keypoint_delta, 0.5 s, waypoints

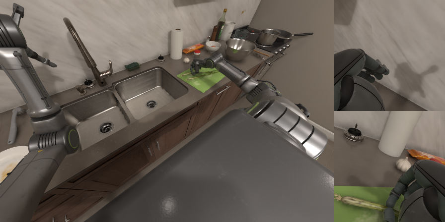R 203 533 804, -25 95 16, -16 -21 97, 0, tips 21 44 129, 22 63 131, 8 53 78, -12 50 70, -25 48 63. L -550 238 438, -19 82 55, 98 21 2, 114, tips 18 13 147, 25 -124 148, 5 -124 149, -15 -125 145, -33 -123 122. Camera 1462, 0 79 61, 100 0 0

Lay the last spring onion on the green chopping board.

R498505498501500498500498506t501504498i501496498m499500501r500499501l501500500 L499500500502500499502500501
